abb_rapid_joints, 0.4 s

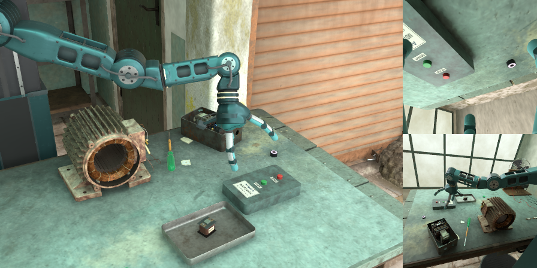R joints -66 62 37 -28 -99 -53, 375 571 961, 11 40 -91, -53 80 29, 148, tips 0 -85 153, 73 42 152, -73 42 153. Torso joints 681. Camera 1283 -87 1626, -76 43 -49, 48 88 2
MoveAbsJ [-66.5,62.1,36.6,-28.3,-98.5,-52.5], vmax, fine, tool0;
g_MoveTo 147.8;
Set_thumb [0.0,-84.6,152.6];
Set_index [73.1,42.2,152.4];
Set_middle [-72.7,42.0,152.9];
Set_torso [681.5];

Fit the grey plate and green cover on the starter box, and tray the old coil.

MoveAbsJ [-64.9,59.4,39.2,-37.1,-86.0,-79.9], vmax, fine, tool0;
Set_thumb [0.0,-84.4,152.7];
Set_index [72.8,41.8,152.5];
Set_middle [-72.1,41.6,152.9];
